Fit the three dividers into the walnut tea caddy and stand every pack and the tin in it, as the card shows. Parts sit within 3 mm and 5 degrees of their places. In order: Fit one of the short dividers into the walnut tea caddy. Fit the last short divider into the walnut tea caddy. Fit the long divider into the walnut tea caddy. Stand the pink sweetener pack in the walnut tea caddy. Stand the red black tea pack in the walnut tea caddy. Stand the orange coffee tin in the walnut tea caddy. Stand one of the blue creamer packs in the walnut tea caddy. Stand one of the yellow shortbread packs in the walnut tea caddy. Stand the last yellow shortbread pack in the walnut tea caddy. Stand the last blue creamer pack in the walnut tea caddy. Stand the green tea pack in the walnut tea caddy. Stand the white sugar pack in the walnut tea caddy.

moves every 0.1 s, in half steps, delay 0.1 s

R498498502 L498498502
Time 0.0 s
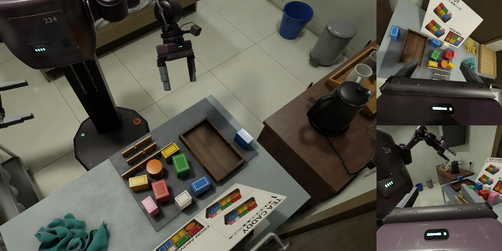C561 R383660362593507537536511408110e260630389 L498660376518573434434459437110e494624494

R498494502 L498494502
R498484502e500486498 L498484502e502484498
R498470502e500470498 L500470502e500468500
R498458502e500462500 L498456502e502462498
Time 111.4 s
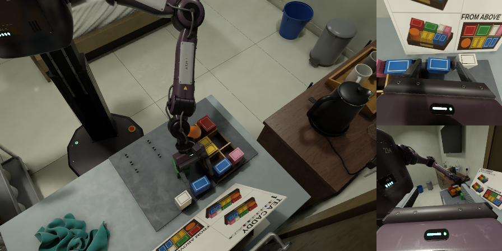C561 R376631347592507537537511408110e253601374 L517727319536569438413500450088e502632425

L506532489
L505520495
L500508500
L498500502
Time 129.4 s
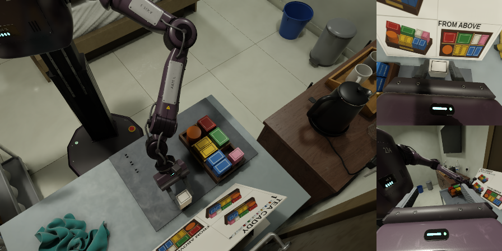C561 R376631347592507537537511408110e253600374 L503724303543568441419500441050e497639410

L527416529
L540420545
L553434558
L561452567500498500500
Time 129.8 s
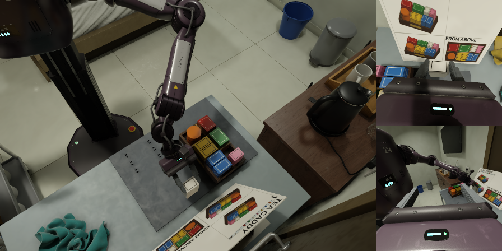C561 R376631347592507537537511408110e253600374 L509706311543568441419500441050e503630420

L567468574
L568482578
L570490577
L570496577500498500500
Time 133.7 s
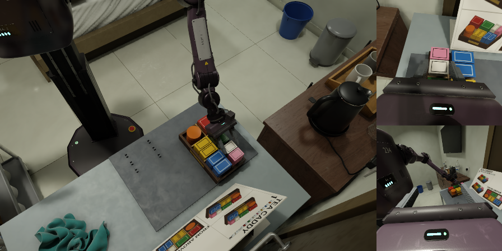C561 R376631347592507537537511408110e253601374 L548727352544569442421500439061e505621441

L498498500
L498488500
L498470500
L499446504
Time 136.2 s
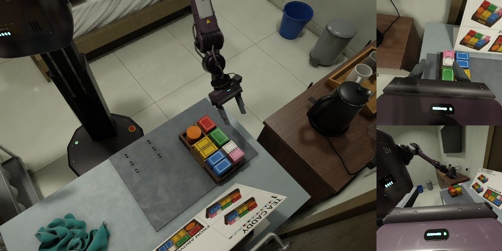C561 R376631347592507537537511408110e253601374 L549700370543571444421500439069e500596459

done
